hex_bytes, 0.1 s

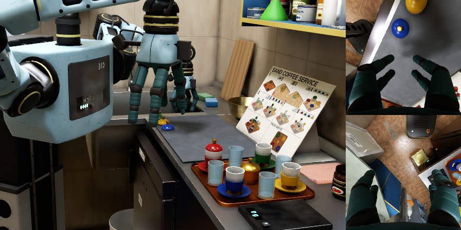R -19 191 732, 0 100 0, 37 0 93, 112, tips 19 -66 131, 19 66 131, -19 66 131, -19 -66 131. L 56 417 1607, 0 100 -2, 68 2 73, 37, tips 18 27 131, 19 -26 131, -19 -26 131, -19 26 131. Base. Camera 526, 1 27 96, 100 -3 0

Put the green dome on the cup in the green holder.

800800800800800800000800800800800800800800800800800800800914870822800800800AB1800800800800800800800800800800800800800800800
